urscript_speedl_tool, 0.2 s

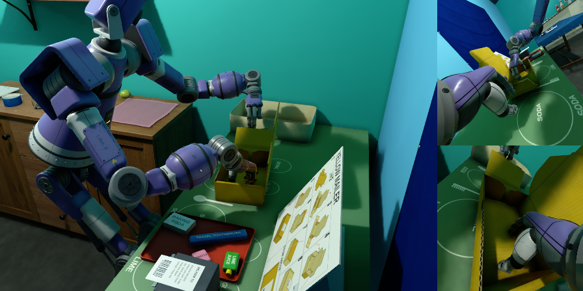R 66 684 984, 1 100 0, 70 -1 72, 71, tips 15 3 124, 23 88 125, 6 90 125, -10 41 65. L 123 596 1292, -1 91 -41, 2 41 91, 26, tips 15 -26 125, 24 -67 126, 6 -67 125, -10 -40 66. Base. Camera 1461, -1 47 88, 100 2 0

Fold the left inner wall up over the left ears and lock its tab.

speedl(in_tool([0.000, 0.000, 0.000, 0.00, 0.00, 0.00]), a=5) # right
rq_move(73) # right
set_thumb([0.000, 0.000, 0.000]) # right
set_index([0.000, 0.000, 0.000]) # right
set_middle([0.000, 0.000, 0.000]) # right
set_ring([0.000, 0.000, 0.000]) # right
speedl(in_tool([0.016, -0.071, 0.040, 0.02, 0.02, 0.02]), a=5) # left
rq_move(185) # left
set_thumb([0.000, 0.000, 0.000]) # left
set_index([0.000, 0.000, 0.000]) # left
set_middle([0.000, 0.000, 0.000]) # left
set_ring([0.000, 0.000, 0.000]) # left
set_base([0.000, 0.000, 0.00])
